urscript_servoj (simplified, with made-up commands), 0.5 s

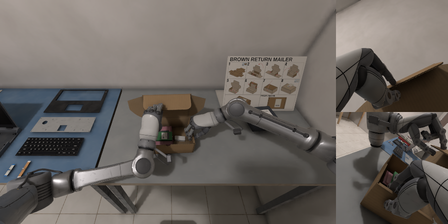R joints 38 52 -49 111 98 -52 -49, 530 -114 65, -1 26 -96, -5 96 26, 5, tips 17 39 134, 26 60 135, 6 60 136, -12 46 60. L joints 28 33 -70 106 -79 -69 111, 572 29 206, 94 -21 -26, -27 -1 -96, 6, tips 16 -35 134, 17 -66 136, 7 -48 69, -11 -46 61. Torso joints 761. Base. Head 0 47. Camera 133 -1 659, 68 0 -73, 0 -100 0
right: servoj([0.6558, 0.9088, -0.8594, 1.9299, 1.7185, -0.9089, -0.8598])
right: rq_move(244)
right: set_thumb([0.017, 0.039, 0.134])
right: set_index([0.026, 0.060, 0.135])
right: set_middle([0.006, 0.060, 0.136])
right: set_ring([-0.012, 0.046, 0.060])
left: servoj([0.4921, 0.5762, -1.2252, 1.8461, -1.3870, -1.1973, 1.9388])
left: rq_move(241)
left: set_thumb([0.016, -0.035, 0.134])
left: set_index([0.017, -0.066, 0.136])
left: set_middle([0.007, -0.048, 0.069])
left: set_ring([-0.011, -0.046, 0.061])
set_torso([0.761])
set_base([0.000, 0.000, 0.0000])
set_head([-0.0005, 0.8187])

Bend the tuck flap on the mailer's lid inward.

right: servoj([0.6532, 0.9049, -0.8620, 1.9238, 1.7181, -0.9080, -0.8636])
right: rq_move(255)
right: set_thumb([0.014, 0.056, 0.128])
right: set_index([0.024, 0.051, 0.132])
right: set_middle([0.006, 0.050, 0.131])
left: servoj([0.4760, 0.5646, -1.2366, 1.7833, -1.4229, -1.1990, 1.9989])
left: rq_move(185)
left: set_thumb([0.014, -0.023, 0.135])
left: set_index([0.015, -0.089, 0.133])
left: set_middle([0.007, -0.047, 0.080])
left: set_ring([-0.011, -0.043, 0.070])
